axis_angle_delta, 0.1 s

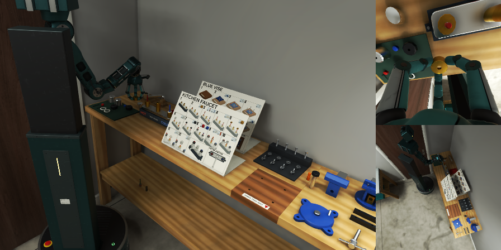R 370 -295 132, 0 0 -100, -100 -8 0, 29, tips 0 -22 151, 21 12 152, -19 11 152. Base. Camera -1285 -526 791, 89 -6 -45, -4 -100 5

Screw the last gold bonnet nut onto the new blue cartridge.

position: -1.8 -4.4 2.6; rotation: 0.00 0.00 -1.00 6.5; gripper: 1.5; thumb: 0.0 1.9 -0.9; index: -2.6 -1.6 -1.5; middle: 2.7 -1.5 -1.6
base: 0.0 0.0 0.0
